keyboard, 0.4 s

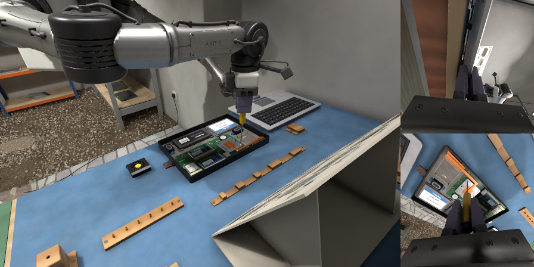R 102 260 531, 0 100 0, -3 0 -100, 16. L 219 394 877, 55 0 -83, 0 -100 0, 5. Base. Camera 406, -4 54 84, 100 7 0

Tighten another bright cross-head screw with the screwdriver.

R> a1 w2 q51 x16 L> x5
